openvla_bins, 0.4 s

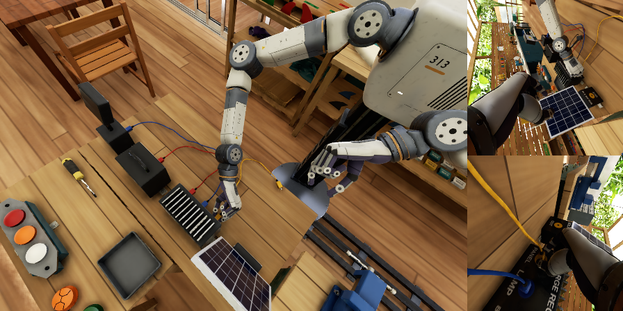R -54 213 718, -62 77 13, 76 63 -14, 4, tips 19 33 124, 16 59 125, 7 45 63, -10 43 56, -22 42 51. L 196 66 463, -44 85 29, 81 51 -29, 18, tips 15 -24 124, 15 -70 126, 7 -44 74, -10 -40 66, -21 -39 60. Base. Camera 791, 9 -48 -87

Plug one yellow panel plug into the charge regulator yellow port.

133 123 128 128 128 128 24 127 102 137 123 154 138 128 128 128 128 128 128 128 128 128 128 128 128 128 128 128 48 128 128 128 128 128 128 128 128 128 128 128 128 128 128 128 128 128 128
